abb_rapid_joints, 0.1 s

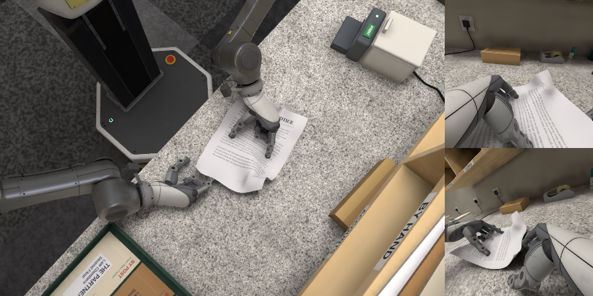R joints 13 60 -62 112 25 -4 85, 465 -154 22, -14 81 -57, 99 15 -4, 37, tips 13 14 134, 16 87 136, 7 47 80, -11 43 71. L joints 29 33 -76 109 -11 -58 125, 527 -15 16, 13 -60 -79, -97 -25 3, 64, tips 9 6 134, 17 -102 137, 7 -47 80, -11 -43 72. Torso joints 851. Camera 623 -233 953, -15 17 -97, 75 66 -1
T_ROB_R: MoveAbsJ [13.1,59.7,-62.1,112.5,24.9,-4.5,84.7], vmax, fine, tool0;
T_ROB_R: g_MoveTo 36.9;
T_ROB_R: Set_thumb [12.6,14.0,133.8];
T_ROB_R: Set_index [16.4,87.3,135.5];
T_ROB_R: Set_middle [7.1,46.7,80.2];
T_ROB_R: Set_ring [-10.6,43.4,71.3];
T_ROB_L: MoveAbsJ [29.2,33.2,-76.1,108.8,-11.4,-58.4,125.2], vmax, fine, tool0;
T_ROB_L: g_MoveTo 64.0;
T_ROB_L: Set_thumb [9.4,5.7,133.8];
T_ROB_L: Set_index [16.7,-102.0,136.9];
T_ROB_L: Set_middle [6.7,-46.9,80.3];
T_ROB_L: Set_ring [-10.8,-43.3,71.5];
Set_torso [851.2];

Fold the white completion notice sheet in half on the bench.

T_ROB_R: MoveAbsJ [15.7,59.1,-63.2,111.2,26.1,-4.8,85.0], vmax, fine, tool0;
T_ROB_R: g_MoveTo 37.0;
T_ROB_R: Set_thumb [12.7,13.7,133.8];
T_ROB_R: Set_index [16.4,87.5,135.5];
T_ROB_R: Set_middle [7.1,46.7,80.8];
T_ROB_R: Set_ring [-10.6,42.8,71.3];
T_ROB_L: MoveAbsJ [29.0,33.1,-76.2,108.4,-11.7,-58.3,125.2], vmax, fine, tool0;
T_ROB_L: g_MoveTo 62.1;
T_ROB_L: Set_thumb [10.0,3.7,133.6];
T_ROB_L: Set_index [15.8,-101.9,137.0];
T_ROB_L: Set_middle [6.5,-46.9,80.5];
T_ROB_L: Set_ring [-10.6,-43.2,71.1];
